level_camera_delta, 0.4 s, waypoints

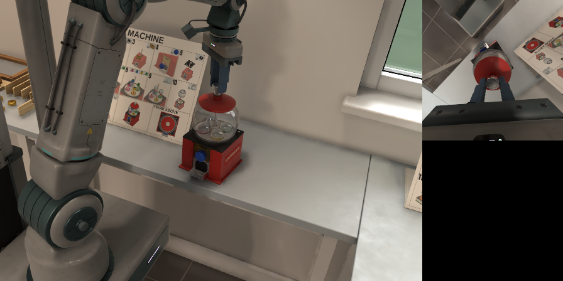R 52 467 944, 0 100 0, -49 0 87, 27. Base. Camera 718, 4 56 83, 100 -7 0

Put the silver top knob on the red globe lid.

R500500500500605499473 B500500500
